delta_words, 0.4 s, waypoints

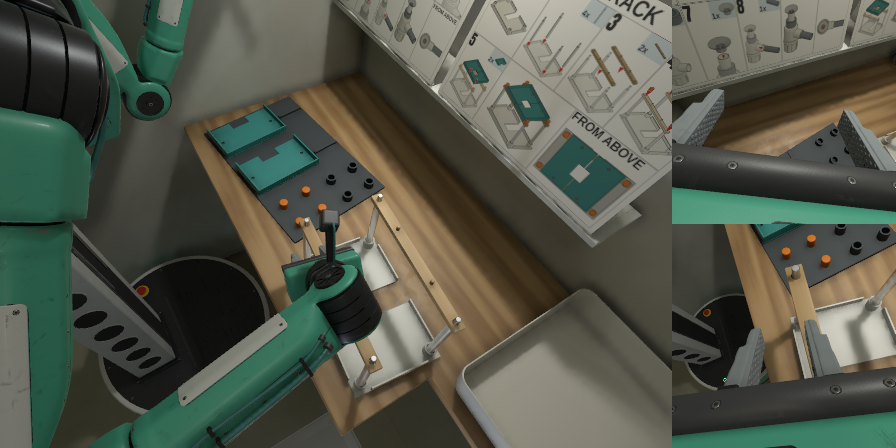R -11 579 316, -23 69 68, 94 -1 33, 39. L -63 377 868, 88 48 3, 0 6 -100, 110. Base. Camera 1610, 5 83 55, 100 -6 0

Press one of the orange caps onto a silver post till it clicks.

R left 74 down 1 away 60 tipaway 1 cw 9 L right 0 B500500500
